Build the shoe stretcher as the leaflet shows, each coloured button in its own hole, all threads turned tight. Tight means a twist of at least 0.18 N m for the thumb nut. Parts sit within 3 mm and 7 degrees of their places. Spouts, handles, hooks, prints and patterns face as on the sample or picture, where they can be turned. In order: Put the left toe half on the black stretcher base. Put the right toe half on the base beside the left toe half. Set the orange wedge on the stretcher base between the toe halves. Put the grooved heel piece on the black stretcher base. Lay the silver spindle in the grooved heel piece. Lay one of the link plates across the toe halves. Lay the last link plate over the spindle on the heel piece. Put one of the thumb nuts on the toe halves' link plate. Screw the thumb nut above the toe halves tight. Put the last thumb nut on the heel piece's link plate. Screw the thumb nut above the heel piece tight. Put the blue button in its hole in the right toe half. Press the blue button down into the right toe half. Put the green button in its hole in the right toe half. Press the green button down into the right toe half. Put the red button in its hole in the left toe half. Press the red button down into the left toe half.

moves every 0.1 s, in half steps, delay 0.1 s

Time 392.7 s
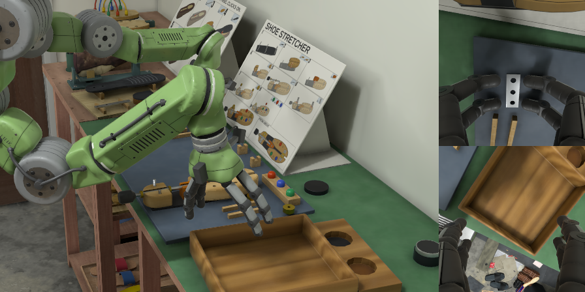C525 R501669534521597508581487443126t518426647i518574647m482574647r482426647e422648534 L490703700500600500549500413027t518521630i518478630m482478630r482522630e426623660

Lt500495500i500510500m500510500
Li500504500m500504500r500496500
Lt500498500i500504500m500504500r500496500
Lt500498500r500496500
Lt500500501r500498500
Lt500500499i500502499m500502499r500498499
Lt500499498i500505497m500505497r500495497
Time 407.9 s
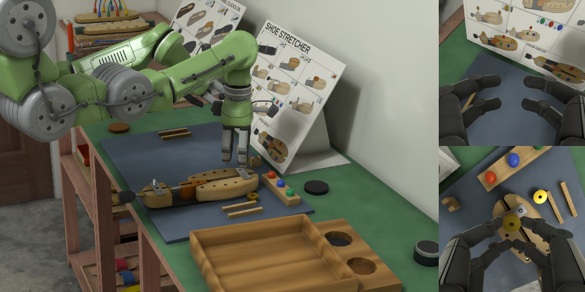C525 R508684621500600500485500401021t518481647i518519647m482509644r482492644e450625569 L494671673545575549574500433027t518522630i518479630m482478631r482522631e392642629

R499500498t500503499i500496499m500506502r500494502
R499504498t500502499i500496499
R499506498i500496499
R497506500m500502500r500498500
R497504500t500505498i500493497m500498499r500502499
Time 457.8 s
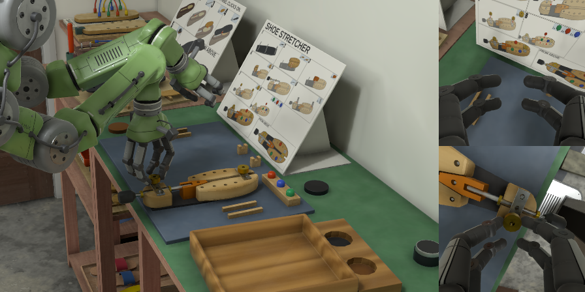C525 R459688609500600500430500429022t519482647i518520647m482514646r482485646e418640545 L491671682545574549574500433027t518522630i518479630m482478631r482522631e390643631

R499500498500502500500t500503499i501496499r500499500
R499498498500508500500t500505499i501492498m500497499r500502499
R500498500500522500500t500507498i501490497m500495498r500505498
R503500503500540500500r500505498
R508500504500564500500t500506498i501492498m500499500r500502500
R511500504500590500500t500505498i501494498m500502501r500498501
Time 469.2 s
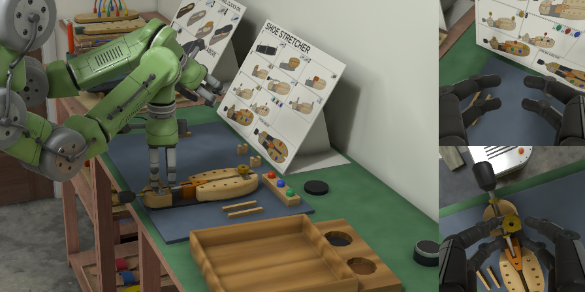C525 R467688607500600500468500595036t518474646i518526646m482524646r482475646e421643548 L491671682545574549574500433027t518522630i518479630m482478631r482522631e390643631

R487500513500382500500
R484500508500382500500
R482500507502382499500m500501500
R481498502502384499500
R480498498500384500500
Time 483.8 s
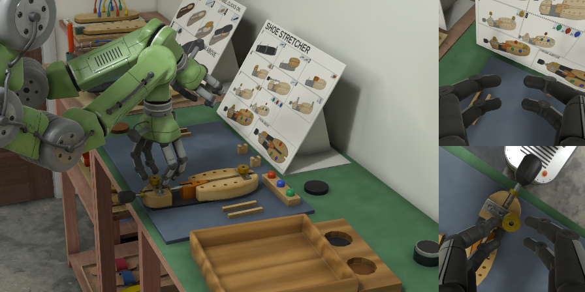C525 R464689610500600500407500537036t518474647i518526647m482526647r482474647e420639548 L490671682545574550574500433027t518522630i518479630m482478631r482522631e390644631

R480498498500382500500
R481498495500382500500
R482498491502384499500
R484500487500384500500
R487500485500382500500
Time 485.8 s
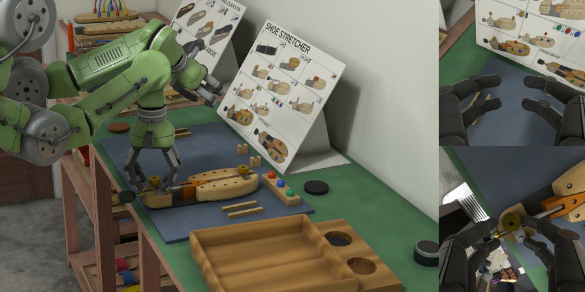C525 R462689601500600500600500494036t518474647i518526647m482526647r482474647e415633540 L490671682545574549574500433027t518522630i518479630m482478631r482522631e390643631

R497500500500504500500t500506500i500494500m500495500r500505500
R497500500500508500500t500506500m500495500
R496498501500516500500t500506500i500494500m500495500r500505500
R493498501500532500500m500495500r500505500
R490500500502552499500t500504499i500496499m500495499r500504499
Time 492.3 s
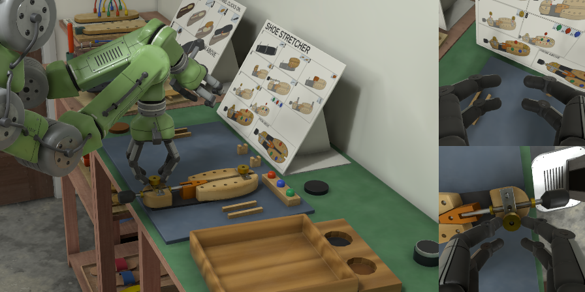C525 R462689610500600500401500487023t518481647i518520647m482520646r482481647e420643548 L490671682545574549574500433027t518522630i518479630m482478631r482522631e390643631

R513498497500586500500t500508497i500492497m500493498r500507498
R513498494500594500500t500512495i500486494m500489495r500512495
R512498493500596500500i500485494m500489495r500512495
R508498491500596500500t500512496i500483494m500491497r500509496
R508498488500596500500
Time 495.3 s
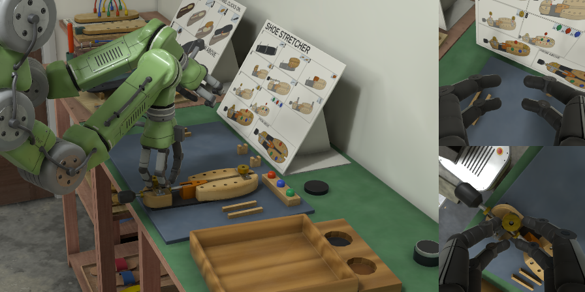C525 R467689604500600500541500591033t518475647i518525647m482516644r482485644e421651547 L491671682545574549574500433027t518522630i518479630m482478631r482522631e390643631

Rm500509502r500490502
Rm500505501r500494501
Rt500504500i500496500m500498501r500501501
R500500497t500510500i500491500m500491501r500509501
Rt500512499i500488499m500489500r500511500
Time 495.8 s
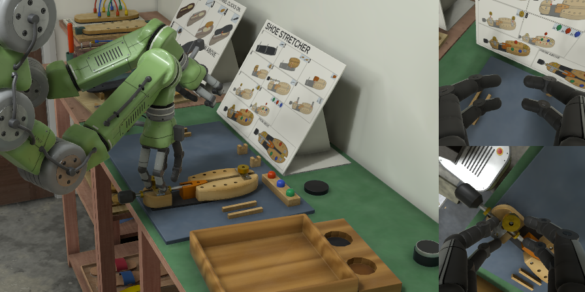C525 R467689604500600500541500591029t518478647i518523647m482522647r482478647e421651547 L490671682545574549574500433027t518522630i518479630m482478631r482522631e390643631

R500498497t500506498i500492498m500493498r500507498
Rt500516492i500477489m500479489r500521490
R499498498500502500500t500529484i500460476m500465477r500535478
R499498498500504500500t500535479i500453467m500461471r500539472
R499496498500508500500t500534480m500469478r500531478
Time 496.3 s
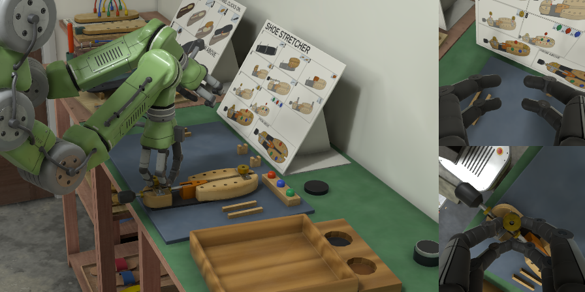C525 R467689603500600500542500591019t518483646i518518646m482504640r482495641e421651547 L491671682545574549574500433027t518522630i518479630m482478631r482522631e390643631

R497496497500512500500t500534480i500453468m500468478r500532478
R497496497500520500500
R497496497500526500500r500532477
R496496495502528499500
R496496495502530499500
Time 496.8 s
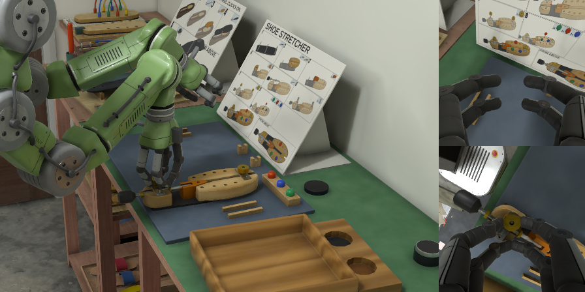C525 R466689603500600500558500581018t518483646i518518646m482504641r482495641e420652546 L490671682545574549574500433027t518522630i518479630m482478631r482522631e390643631

R496496495500532500500
R496498495500530500500
R495498497500530500500
R495496497501528502500
R497498497501518502500
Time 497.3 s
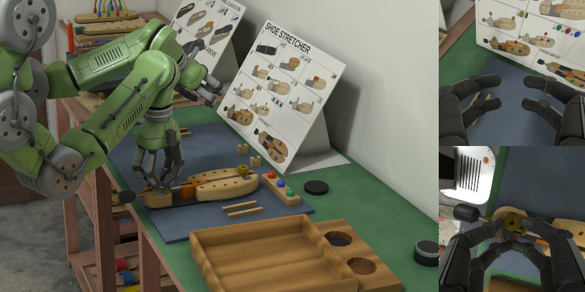C525 R465689602500600500578500563018t517483646i518518646m482504641r482495641e420653546 L491671682545574550574500433027t518522630i518479630m482478631r482522631e390643631

R499498498500508500500
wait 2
Rt501518492i500473488m500482490r500518490
Rt501500500i500499500m500499500r500501500
Rt500499500i500501500m500501500r500499500
Rt500499500i500501500m500501500r500499500
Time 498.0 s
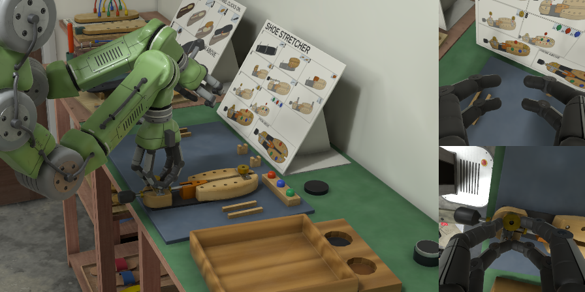C525 R466689602500600500579500561021t517481646i518519646m482505642r482493642e420653546 L491671682545574550574500433027t518522630i518479630m482478631r482522631e390643631

Rt500499499i500501499m500501499r500499499
Rt500498500i500502500m500502500r500498500
Rt501493500i500507500m500513502r500488502
Rt501492500i500507500m500516503r500486503
Rt501495500i500504500m500515503r500486503
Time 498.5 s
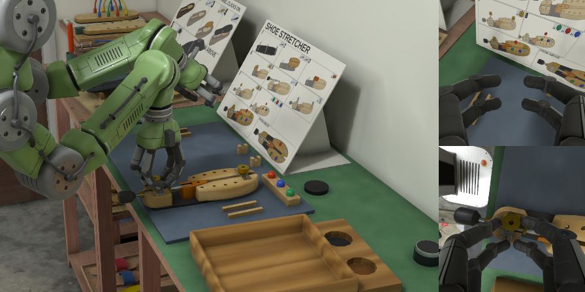C525 R466689602500600500580500560034t518474646i518525646m482515643r482484644e420653546 L491671682545574549574500433027t518522630i518479630m482478631r482522631e390643631

R499498498500496500500t501500500m500510503r500491502
R500498503500476500500
R501500504500458500500r500497501
R500500503500468500500m500502501
R500498500
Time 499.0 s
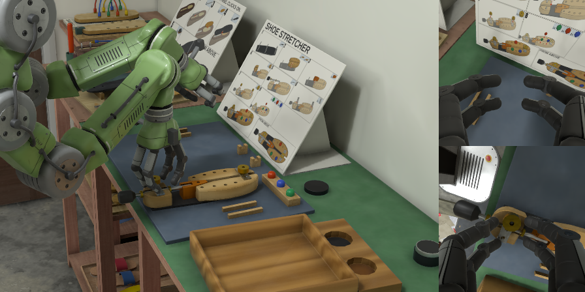C525 R466689602500600500566500575035t519474646i518526646m482525646r482475646e420652546 L491671682545574549574500433027t518522630i518479630m482478631r482522631e390643631

Rm500501500
hold
Rt500502501i500498501m500497500r500502501
Rt500507500i500492500m500491500r500508500
Rt500511500i500488500m500488500r500512500
Rt500504499i500495499m500495499r500505499
R500498500500502500500t500513495i500480492m500481492r500521492
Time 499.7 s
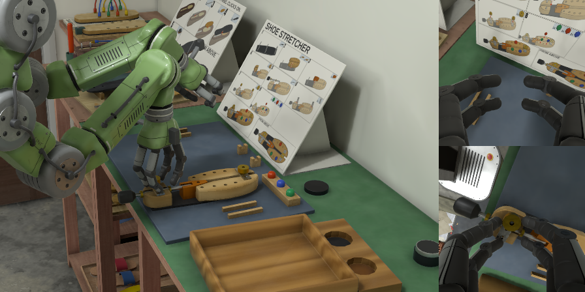C525 R466688602500600500565500576022t519481647i518520647m482518647r482480647e420652546 L490671682545574550574500433027t518522630i518479630m482478631r482522631e390643631

R500500500t500525487i500463479m500466480r500538479
R500500500500502500500t500533480i500453467m500458470r500548466
R500498500502506499500t499531482m500472479r500547467
R501498502502512499500t499528483i500452467m500491495r500545468
R501496502502516499500t500527484i500452468m500504508r500543469
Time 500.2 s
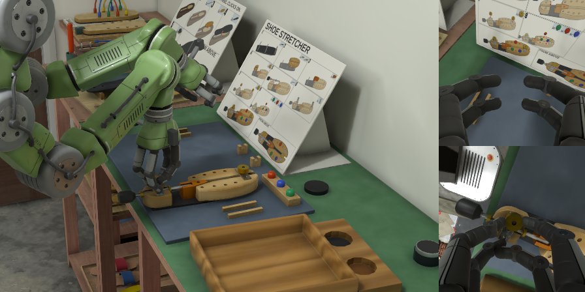C525 R465689602500600500569500572018t519487644i518521646m482480623r482484645e420653546 L490670682545574550574500433027t518522630i518479630m482478631r482522631e390643631

R501496502502520499500r500542470
R501496502502522499500r500541471
R500498500500522500500t500527484i500451467
R500498500500522500500r500536475
R499496498502522499500t501530483i500454469r500534476
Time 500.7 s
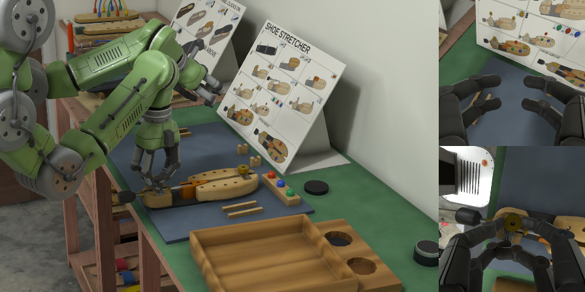C525 R465689602500600500581500558018t517484645i518518645m482485624r482492642e420653546 L490671682545574550574500433027t518522630i518479630m482478631r482522631e390643631

R497496497502516499500
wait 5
R499496498
Rt501532482i499456470
Ri499456470
Ri499456470
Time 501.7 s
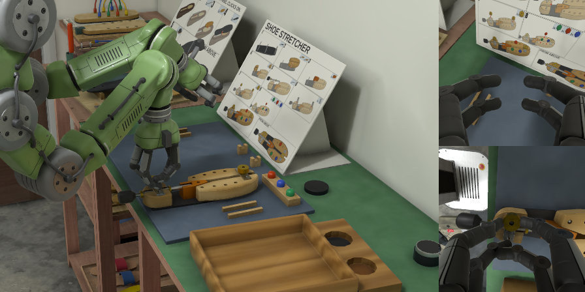C525 R465689602500600500586500551019t517483645i518518646m482485624r482492642e420654545 L491671682545574549574500433027t518522630i518479630m482478631r482522631e390643631

Ri499455469
Rt501517493i499474488m500499504r500519490
Rt501500500i500499500m500499500r500501500
R499496498t500499500i500501500m500500501r500500501
Rt500499500i500501500m500501501r500500499
R499498498t500499500i500501500m500503502r500501499
Rt500498500i500502500m500505504r500499499
Rt500493500i500507500m500523516r500490502
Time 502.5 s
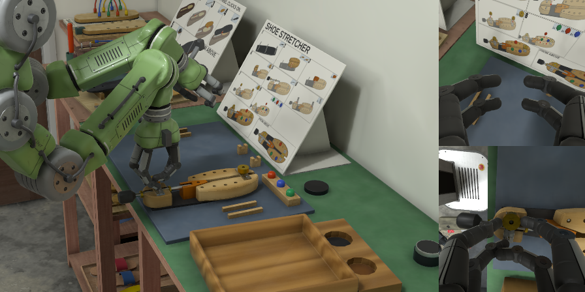C525 R465688602500600500586500551025t518479646i518521646m482486623r482488644e420654546 L490671682545574549574500433027t518522630i518479630m482478631r482522631e390643631

Rt501492500m500527517r500489502
Rt501495500i500504500m500529517r500490502
Rt501500500m500522510r500493501
Rm500515506r500496501
R497502500m500509503
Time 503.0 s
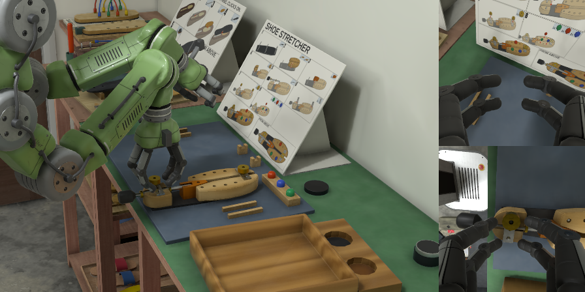C525 R465688602500600500586500551036t519474646i518526646m482520645r482475646e420654546 L490671682545574549574500433027t518522630i518479630m482478631r482522631e390643631

Rm500505502
Rr500499500
hold
Rm500501500
R499498498
hold
hold
Re499482498
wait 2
R499498498
hold
R499496498
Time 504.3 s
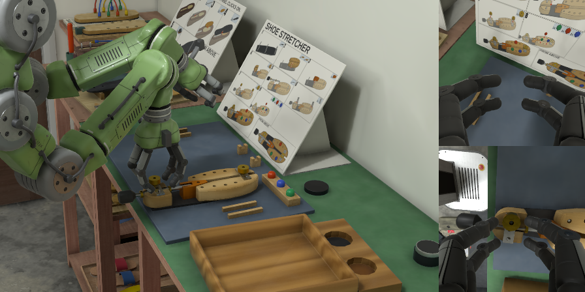C525 R465688602500600500586500551036t519474646i518526646m482526646r482474646e420654546 L491671682545574549574500433027t518522630i518479630m482478631r482522631e390643631

R499484498
R497470500
R497464500
R497468500
R499480498
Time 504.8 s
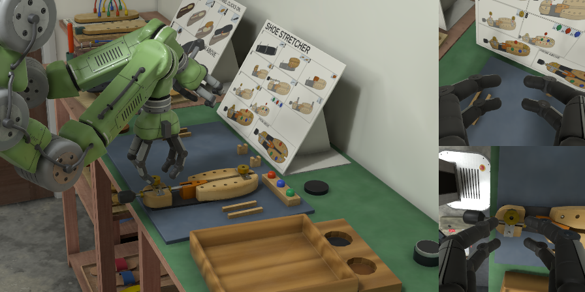C525 R465682602500600500586500551036t519474646i518526646m482526646r482474646e420647546 L490671682545574550574500433027t518522630i518479630m482478631r482522631e390643631

hold
hold
Re497476497
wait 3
Rt500493503i500507502m500507502r500493502
Rt500477505i500522504m500522504r500478504
Rt500462502i500538502m500538502r500462502
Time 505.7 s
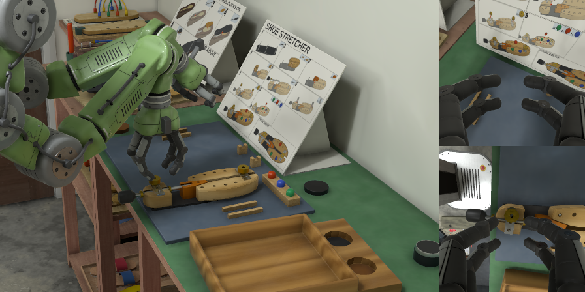C525 R465681602500600500586500551042t519471648i518529647m482529647r482471647e420647546 L490671682545574550574500433027t518522630i518479630m482478631r482522631e390643631

Rt500462498i500540498m500541498r500459498
Ri500529496
Rt500485497
hold
hold
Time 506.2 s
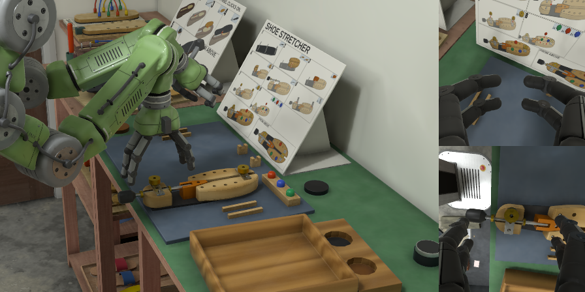C525 R465681602500600500586500551126t519426647i518573647m482573647r482427647e420647546 L491671682545574550574500433027t518522630i518479630m482478631r482522631e390643631

Rt500501500m500501500
R499498498500498500500t500505500i500497500m500497500r500503500
R503490500499492498500t500510500i500492500m500491500r500508500
R508486501497482497500t500512500i500488500m500488500r500512500
R520490502498466494500t500510500i500489500m500489500r500511500
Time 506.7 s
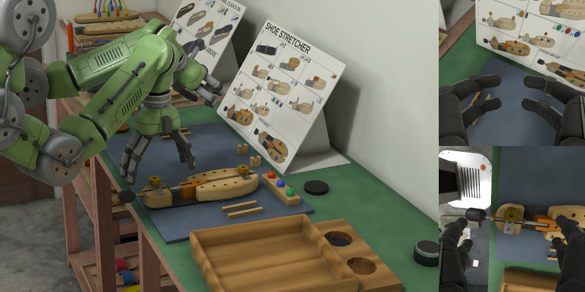C525 R466680602501600500584499554120t519432647i518568647m482567647r482432647e420645546 L491671682545574550574500433027t518522630i518479630m482478631r482522631e390643631

R529496504495450491500t500508500i500489500m500489500r500511500
R542498507493432488500t500506500i500489500m500489500r500511500
R550498511490420485500t500505500i500489500m500489500r500511500
R554498510486412486500t500506500i500489500m500489500r500511500
R556498511483408485500t500507499i500489496m500489496r500511496
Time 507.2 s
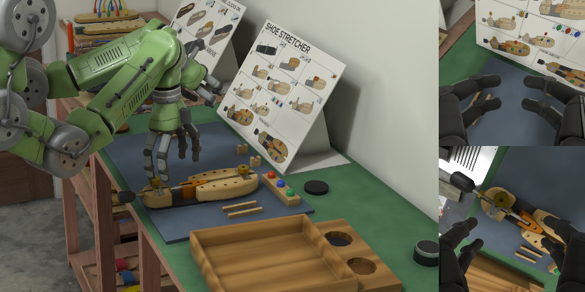C525 R475679603510599497548498588093t519443647i518553647m482552647r482448647e423644549 L491671682545574550574500433027t518522630i518479630m482478631r482522631e390643631

R557498510480408485500t500508499i500489492m500489492r500511492
R557500510476408486500t500508499i500488486m500488486r500512486
R557498510471408487500t500509497i500488487m500488487r500512487
R557500510470410488500t500509493i500489491m500489491r500511491
R557500510468412490500t500509490i500489496m500489496r500511496
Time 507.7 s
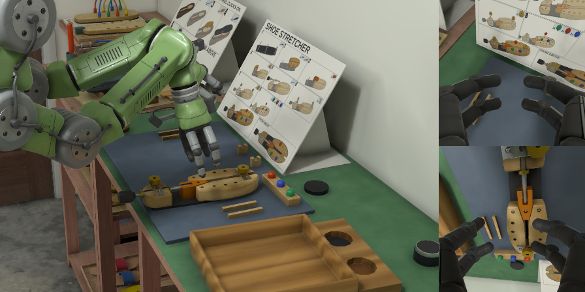C525 R493679607528596491458520589059t519457645i518532633m482532633r482468633e428641556 L490671682545574550574500433027t518522630i518479630m482478631r482522631e390643631

R559500509466410489500t500512487i500491499m500491499r500509499
R559498509461412490500t500511491i500495500m500495500r500505500
R556500509457414491500t500509495i500497500m500497500r500503500
R557498510454416491500t500506498
R557500510452416492500t500505499
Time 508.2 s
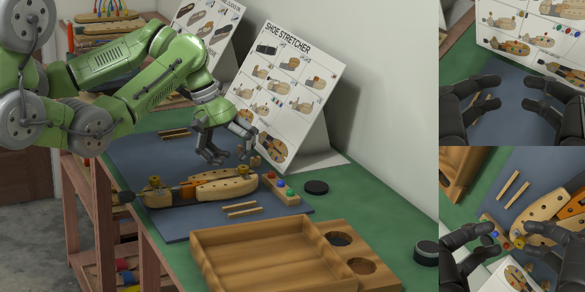C525 R509679609543589487413545520034t519473631i518522631m482522631r482478631e433638561 L490671682545574550574500433027t518522630i518479630m482478631r482522631e390643631

R557500510451418494500t500505500
R556500509447420495500
R558500507444422494500t500502500
R557500510442424496500
R554500510442428496500
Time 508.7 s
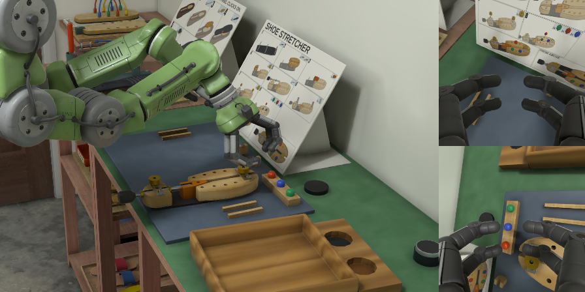C525 R526679612558580483432536437028t519478631i518522631m482522631r482478631e439634566 L490671682545574550574500433027t518522630i518479630m482478631r482522631e390643631

R550502508443436497500
R542514504453450497500
R530528502465462498500
R516536500479478499500
R504530499
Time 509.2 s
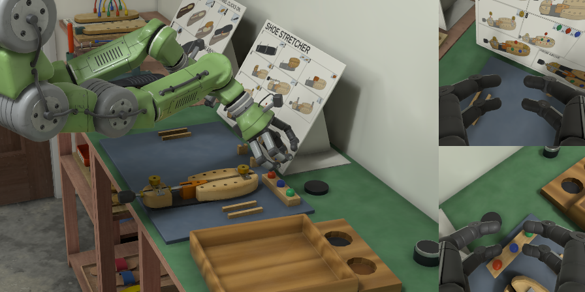C525 R537682614567572481469503405027t519478630i518522631m482522631r482478631e443633569 L491671682545574549574500433027t518522630i518479630m482478631r482522631e390643631

R499518498499498498500
hold
hold
hold
R499508498
